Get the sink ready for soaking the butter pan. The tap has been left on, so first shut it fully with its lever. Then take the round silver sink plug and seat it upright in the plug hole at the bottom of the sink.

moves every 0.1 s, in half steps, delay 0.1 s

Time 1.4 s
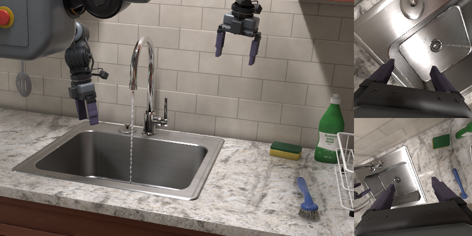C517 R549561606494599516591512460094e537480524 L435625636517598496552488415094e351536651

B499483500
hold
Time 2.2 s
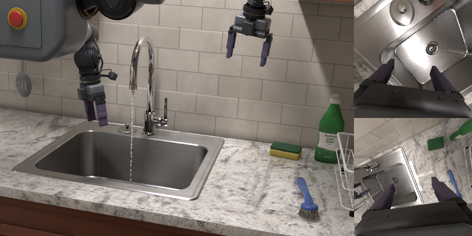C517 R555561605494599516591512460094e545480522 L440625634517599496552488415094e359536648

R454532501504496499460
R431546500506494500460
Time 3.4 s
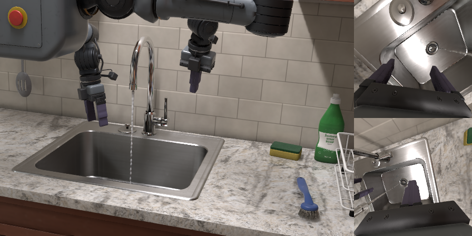C517 R517588612495596529595513472000e554520527 L440625634517599496552488415094e360536648

R467528528504498499500e492558539
R449540545507496498500e488562559
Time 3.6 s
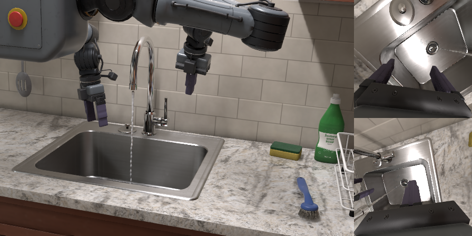C517 R514590614495595530595513473000e553528530 L440625634517599496552488415094e360536648

R436550560509494497500e484564573
R435554564509492497500e482552574
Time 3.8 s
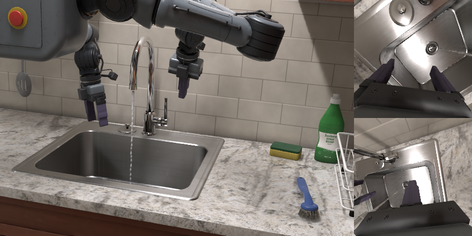C517 R508595620495594533596513475000e552535536 L440625634517599496552488415094e360536648

R445552559507494498500e482536566
R455544551507496498500e486522554
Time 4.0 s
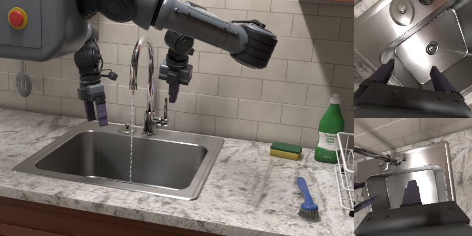C517 R501601627496593535597513479000e550541545 L440625634517599496552488415094e360536648

R468536543506496500500e491508537
R479528534504496499500e494502527
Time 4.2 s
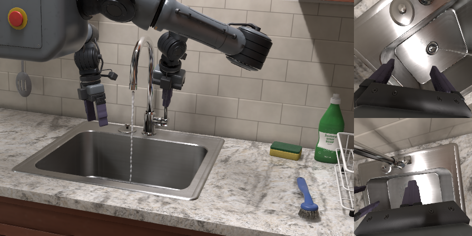C517 R496606632496593537597512480000e548544551 L440625634517599496552488415094e360536648

R489518522e497500518
hold
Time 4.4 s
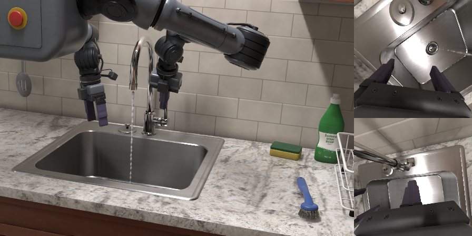C517 R494609635496592538598512482000e547544554 L440625634517599496552488415094e360536648

R500502500
hold
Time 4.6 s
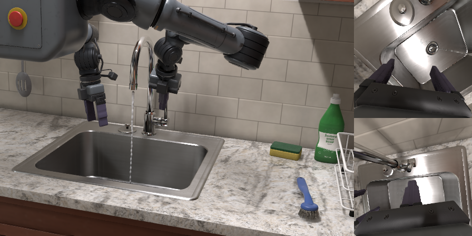C517 R494609636496592539598512482000e547544555 L440625634517599496552488415094e360536648

hold
R505498518
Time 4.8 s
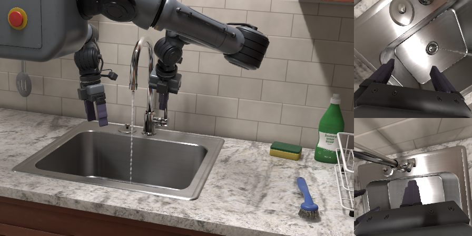C517 R494609636496592539597512482000e547544555 L440625634517599496552488415094e360536648

R509496534
R508494542
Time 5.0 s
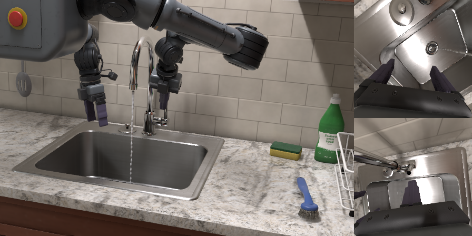C517 R495609638495592539597513482000e547545556 L440625634517599496552488415094e360536648

R509494540
R509494534
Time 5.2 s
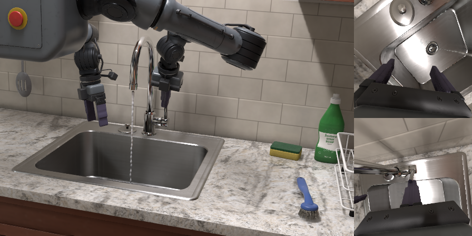C517 R496608643495592538598513482000e546545559 L440625634517599496552488415094e360536648

R507494531502500499500
R505496525
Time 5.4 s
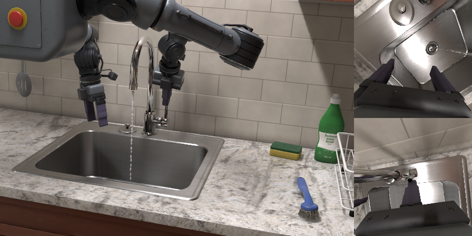C517 R497608646495592538598513482000e545546561 L440625634517599496552488415094e360536648

R505496518
hold
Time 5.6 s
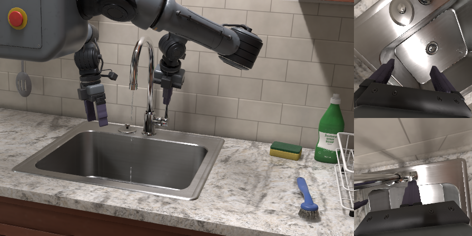C517 R497608648496592539598512482000e544546563 L440625634517599496552488415094e360536648

hold
hold
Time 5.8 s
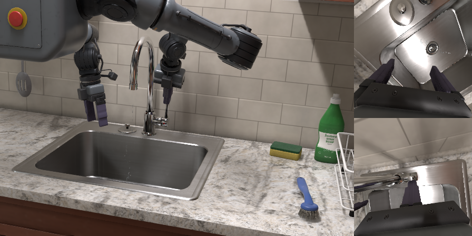C517 R497608649496592539598512482000e544546564 L440625634517599496552488415094e360536648

hold
hold
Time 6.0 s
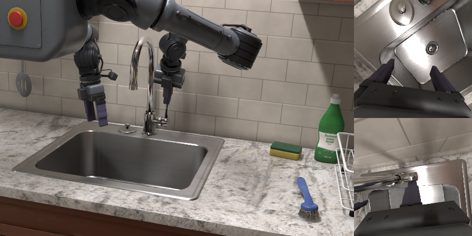C517 R497608649496592539598512482000e544546564 L440625634517599496552488415094e360536648

R502498507
R503498509
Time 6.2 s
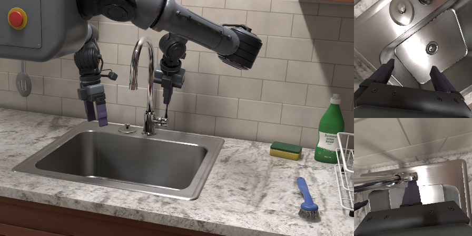C517 R497608649496592539598512482000e544546564 L440625634517599496552488415094e360536648

R503498509
R503498509
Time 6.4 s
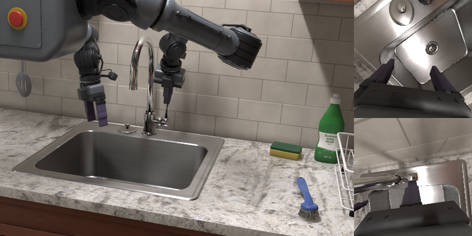C517 R497607649495592538598512482000e544546564 L440625634517599496552488415094e360536648

hold
hold
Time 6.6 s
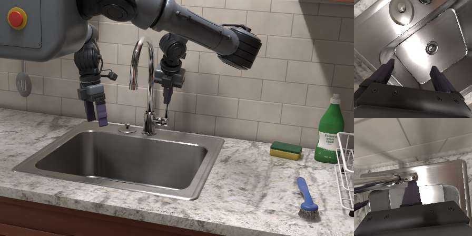C517 R497607649495592538598512482000e544546564 L440625634517599496552488415094e360536648

R505496491e510486486 L515484521505500497460
R507492469e521470471 L532470541508502494460
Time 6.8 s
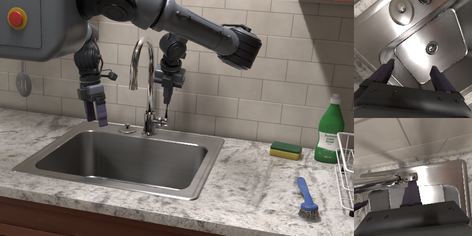C517 R497607649495592538598512482000e544546564 L440625634517599497552488415094e360536648

R518486447e527464452 L546456556511504493460
R528480435500500500540 L552452562513504491500
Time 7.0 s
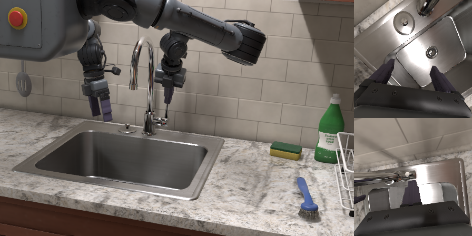C517 R499606645496592539598512482000e546543561 L445621640519598500551490415091e361534649

R535476438500500500540 L560460572516504490466
R542474444500500500540 L559478574515504492500
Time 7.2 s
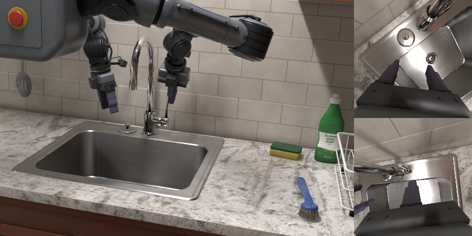C517 R503603636496592539598512482000e550536551 L452615649524597506549493413055e365529649

R542474452499498502540 L549508561515502492500
R536478463499498502540 L537534543512502493500
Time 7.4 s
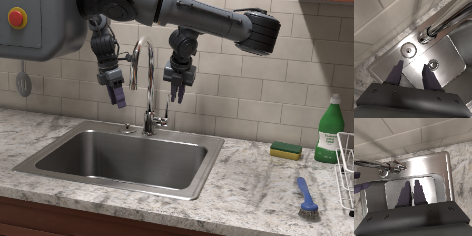C517 R507601632496592539598512482019e552534547 L457614655526596510548496412050e367528649

R527484473500500500540 L522544525510502495500
R520488483500500500540 L512534516507502496500
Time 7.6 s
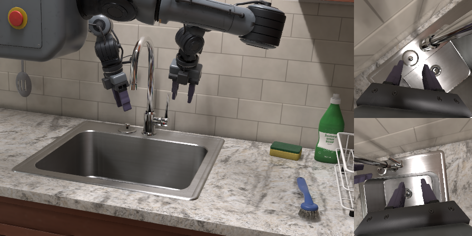C517 R510599628495592539598513482048e553529540 L461619659528595513547499412050e370530648

R511494491500500500539 L502520507
R503498497 L502506501
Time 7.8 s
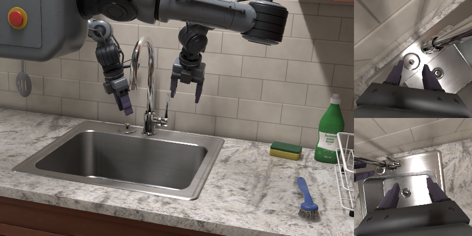C517 R512597626495592539598512482076e554526537 L461622660529594515547500411050e371532647

hold
hold
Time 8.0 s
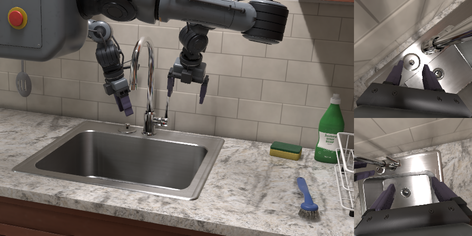C517 R512597626496592539598512482094e554526537 L462622660529594516546500411050e371533647

L502522501500500500492
L503546503
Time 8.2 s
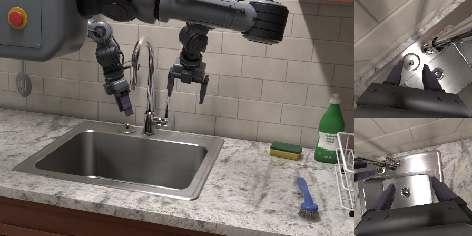C517 R512597626496592539598512482094e554526537 L462623660529594516546500411050e371533647

L503556503
L503550505501498498500
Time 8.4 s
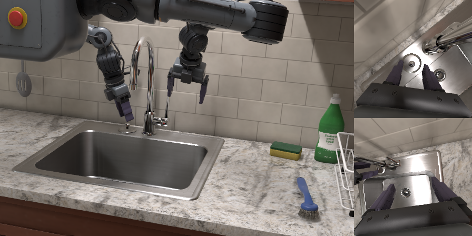C517 R513597626496592539598512482094e554526537 L462629660529594515546500411045e373535646

L503538503
L504524501
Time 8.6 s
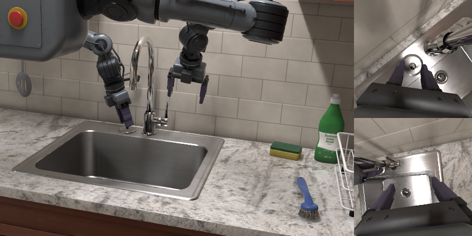C517 R513597626496592539598512482094e554526537 L462634661529594516547500412042e374538645

hold
L499502502
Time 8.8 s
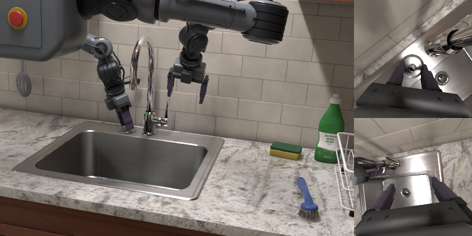C517 R513597626496592539598512482094e554526537 L463636661530594516547500412042e374540644

L499500502500500500460
L499500502500500500460
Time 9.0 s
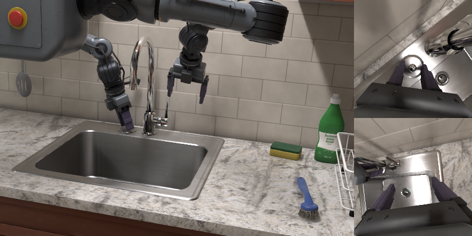C517 R512597626496592539598512482094e554526537 L463636661530594516547500412042e375540644

L500500500500500500460
hold
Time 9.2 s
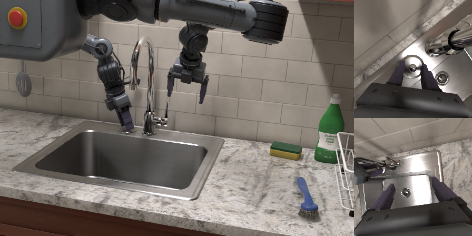C517 R513597626496592539598512482094e554526537 L463636661530594516547500412038e375540644

L500500500500500500469
hold
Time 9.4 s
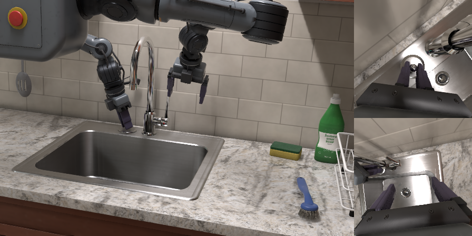C517 R512597626496592539598512482094e554526537 L463636661530594516547500412019e375540644

hold
hold
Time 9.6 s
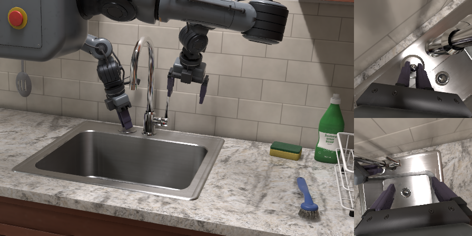C517 R512597626496592539598512482094e554526537 L463636661530594516547500412019e375540644

L500474492500502500500
L500450479
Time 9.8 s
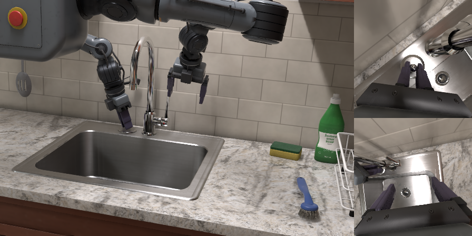C517 R513597626496592539598512482094e554526537 L463636661530594516547500412019e375540644

L504448451500504500500
L511464422499506502500
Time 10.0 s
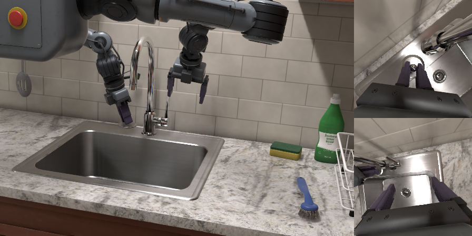C517 R512597626496592539598512482094e554526537 L463629658530594516546500411019e373538645

L516488405499506502500
L519512401498506499500
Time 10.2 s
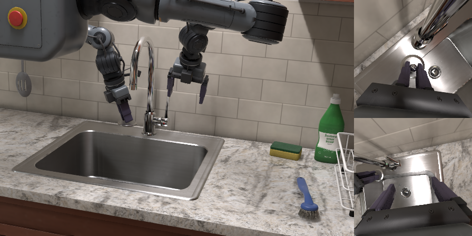C517 R512597626496592539598512482094e554526537 L464626648530594515544500410019e373536645

L516538407498506499500
L515556417500506500500
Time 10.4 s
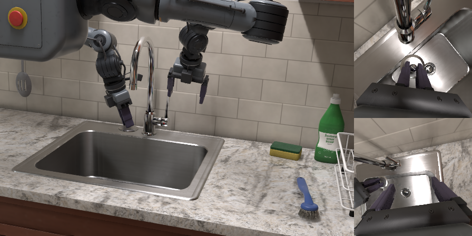C517 R513597626496592539598512482094e554526537 L466629638530594514542500409019e376538644

L512570424500506500500
L511576430500506500500
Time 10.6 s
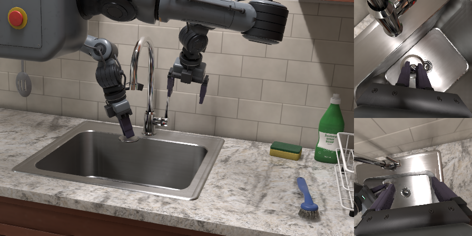C517 R512597626496592539598512482094e554526537 L468635629530594513540500408019e379542641

L509580436500506500500
L510582440500506500500
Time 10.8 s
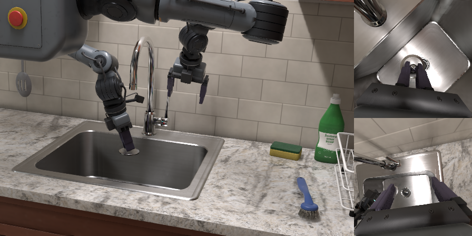C517 R512597626496592539598512482094e554526537 L469646620531594512537500407019e383550636

L508586444501506498500
L507586450501506498500
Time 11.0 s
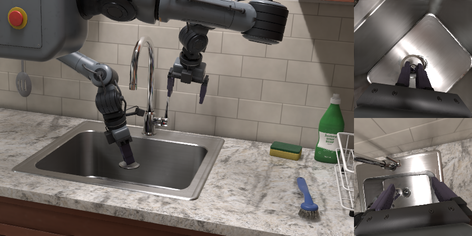C517 R513597626496592539598512482094e554526537 L470654615531594512536500407019e385553634

L505580462500504500500
L505570476500504500500
